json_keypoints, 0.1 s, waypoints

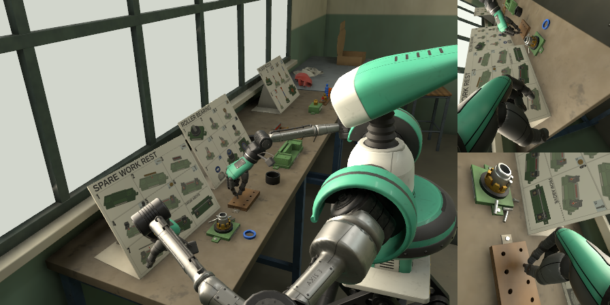R 513 -228 42, 7 -12 -99, 70 72 -4, 0, tips 17 39 125, 17 55 125, 6 43 69, -10 41 61, -21 40 55. L 496 283 147, 42 6 -91, -2 100 6, 39, tips 15 -10 125, 15 -83 126, 6 -44 74, -10 -40 66, -22 -39 59. Base. Camera -14 896 782, 40 -81 -42, -90 -43 -3
{"right": {"points": [504.2, -213.6, 160.5, 505.9, -235.6, 42.1, 519.8, -221.3, 41.4], "thumb": [16.6, 39.2, 124.7], "index": [16.9, 54.5, 125.1], "middle": [6.4, 43.5, 69.0], "ring": [-9.8, 41.1, 60.8], "little": [-21.3, 40.3, 55.0]}, "left": {"points": [445.7, 275.1, 256.1, 495.1, 312.2, 149.1, 496.2, 253.6, 145.4], "thumb": [15.1, -9.8, 124.7], "index": [15.0, -83.3, 125.6], "middle": [6.1, -43.7, 74.1], "ring": [-10.0, -40.2, 66.2], "little": [-21.6, -39.5, 59.4]}, "base": [0.0, 0.0, 0.000]}

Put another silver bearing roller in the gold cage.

{"right": {"points": [505.5, -213.9, 159.4, 506.5, -236.6, 41.1, 520.5, -222.2, 40.2], "thumb": [16.6, 36.2, 124.7], "index": [16.9, 57.5, 125.1], "middle": [6.3, 43.5, 68.9], "ring": [-10.0, 40.3, 61.1], "little": [-20.9, 40.3, 55.0]}, "left": {"points": [446.3, 274.3, 256.5, 495.6, 311.7, 149.5, 496.8, 252.4, 145.8], "thumb": [15.1, -9.9, 124.7], "index": [15.0, -84.0, 125.6], "middle": [6.1, -43.7, 74.2], "ring": [-10.1, -39.7, 65.5], "little": [-21.0, -39.6, 58.8]}, "base": [0.2, -0.3, 0.000]}
